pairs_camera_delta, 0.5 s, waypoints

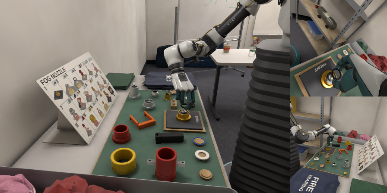R 172 35 845, 1 91 41, 31 39 -87, 35, tips 15 21 124, 24 71 125, 6 71 125, -10 41 64, -21 39 58. Base. Camera 490, -2 -91 -42

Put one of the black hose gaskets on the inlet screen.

position x=+0 y=+5 z=+12 rotation rx=-0.2 ry=-4.8 rz=-2.5 grip=-1 thumb thumb_x=+0 thumb_y=+1 thumb_z=+0 index index_x=+0 index_y=+0 index_z=+0 middle middle_x=+0 middle_y=+0 middle_z=+0 ring ring_x=+0 ring_y=+0 ring_z=-1 little little_x=+0 little_y=+0 little_z=+0 | base forward=+0 left=+0 turn_left=+0.0
